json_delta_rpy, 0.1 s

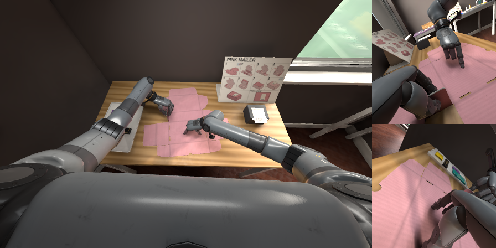R 450 -21 817, 6 2 -100, 10 99 3, 61, tips 16 -8 123, 28 94 127, 6 45 64, -13 42 57. L 561 147 854, -24 -12 -96, -15 99 -8, 0, tips 17 -38 123, 24 -54 124, 6 -54 125, -15 -71 121. Base. Head 3 61. Camera 111 3 1542, 48 2 -88, 4 -100 0

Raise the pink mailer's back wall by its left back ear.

{"right": {"grip": 0.48}}
